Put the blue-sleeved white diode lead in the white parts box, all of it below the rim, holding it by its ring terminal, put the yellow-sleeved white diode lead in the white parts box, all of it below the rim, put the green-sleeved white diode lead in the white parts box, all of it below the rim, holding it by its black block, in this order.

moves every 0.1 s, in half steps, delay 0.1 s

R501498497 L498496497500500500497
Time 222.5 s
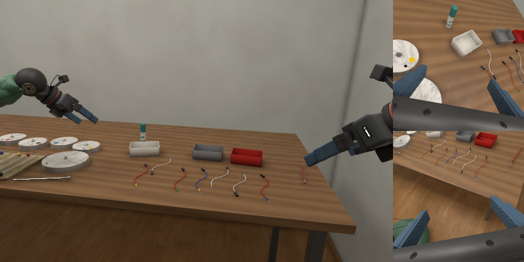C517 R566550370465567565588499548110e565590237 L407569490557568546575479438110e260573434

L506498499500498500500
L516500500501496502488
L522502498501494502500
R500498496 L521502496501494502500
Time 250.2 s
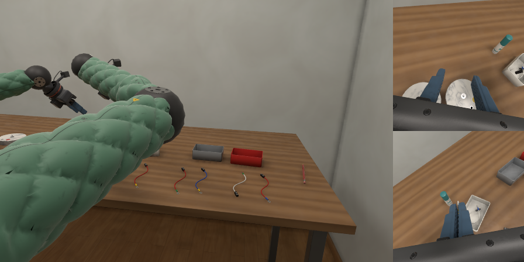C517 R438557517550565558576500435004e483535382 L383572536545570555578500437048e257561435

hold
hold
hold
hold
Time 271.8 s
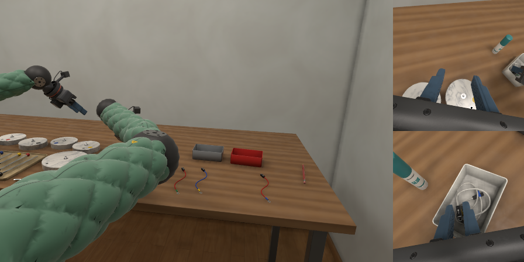C517 R446604522540579546575500434017e481558382 L383572536545570555578500437048e257562435

R501482497
R501466497
R499446494
R500432484500500500507
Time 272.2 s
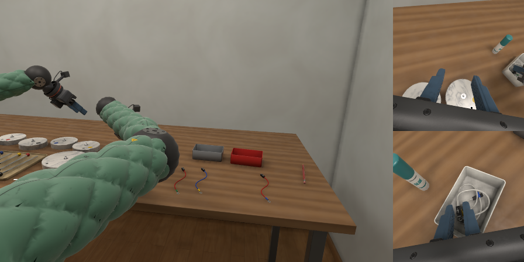C517 R446601522541579546575500434017e481556383 L383572536545570555578500437048e257562435

R499428468
R502432450500500500520
R501438432
R500446423500500500510
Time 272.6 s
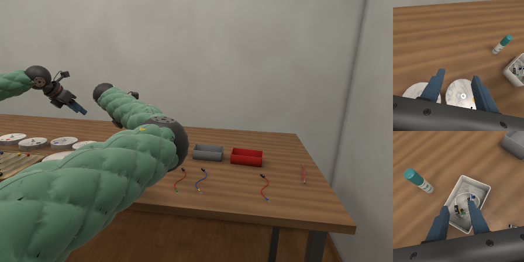C517 R446587516541579546575500434037e487550381 L383572536545570555578500437048e258562435

R499454426
R500466439500500500503
R498476459
R499486475
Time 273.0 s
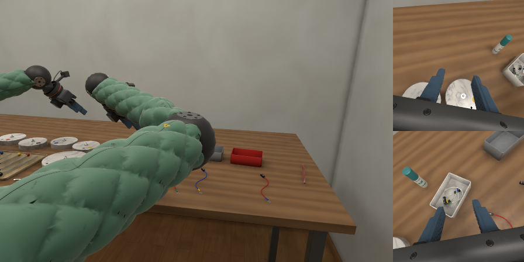C517 R446578502541578547576500435050e500546375 L383572536545570555578500437048e257562435

hold
hold
hold
hold
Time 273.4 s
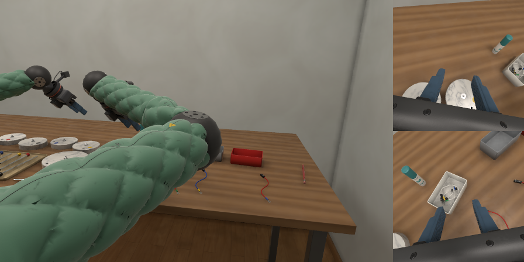C517 R446577499541579547576500435050e502545374 L383572536545570555578500437048e257562435

hold
hold
hold
hold
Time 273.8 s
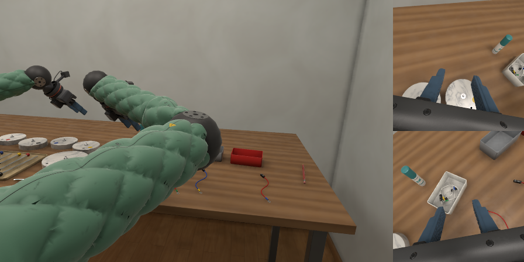C517 R446577499541579547576500434050e502545374 L383572536545570555578500437048e258562435

hold
hold
hold
hold
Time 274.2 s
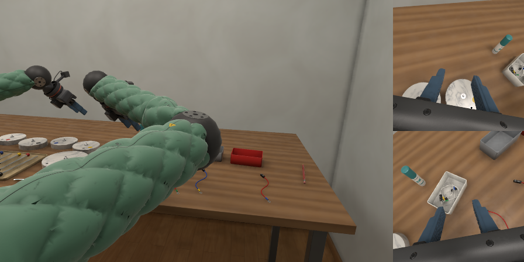C517 R446577499541579547576500434050e502545374 L383572536545570555578500437048e257562435

hold
hold
hold
hold
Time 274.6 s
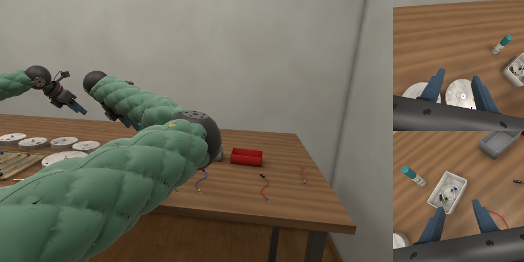C517 R446577499541579547576500434050e502545374 L383572536545570555578500437048e257562435

hold
hold
hold
hold
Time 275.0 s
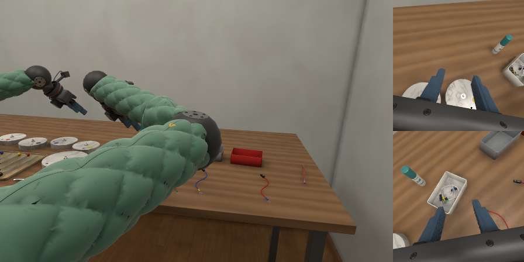C517 R446577499541579547576500434050e502545374 L383572536545570555578500437048e257562435

hold
hold
hold
hold
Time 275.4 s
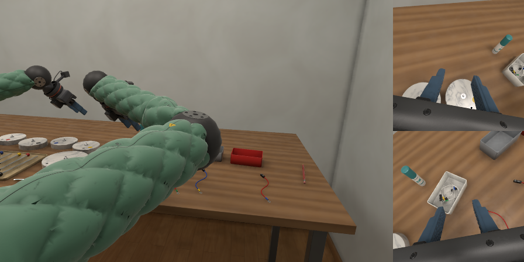C517 R446577499541579547576500434050e502545374 L383572536545570555578500437048e257562435

hold
hold
hold
hold
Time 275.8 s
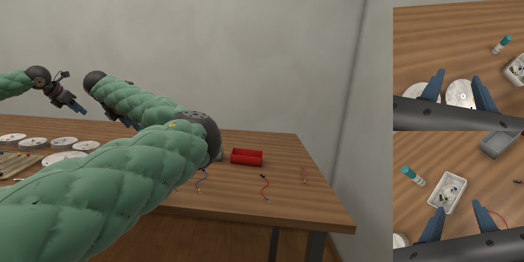C517 R446577499541579547576500434050e502545374 L383572536545570555578500437048e257562435

hold
hold
hold
hold
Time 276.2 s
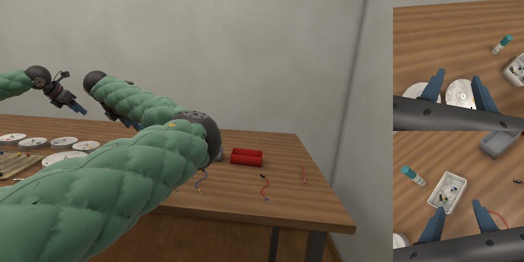C517 R446577499541579547576500434050e502545374 L383572536545570555578500437048e257562435

done
